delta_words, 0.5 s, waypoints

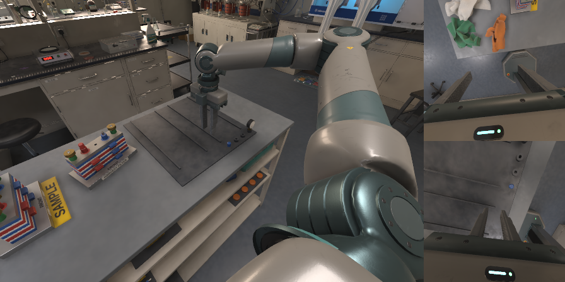R -12 446 563, -1 100 0, 74 1 -67, 34. L -501 190 -102, 1 100 0, 73 -1 69, 128. Base. Head -43 42. Camera 571, 0 68 74, 100 0 0

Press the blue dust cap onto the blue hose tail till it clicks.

R right 87 down 58 away 22 cw 4 L right 0 tipaway 0 B500500500 E501500
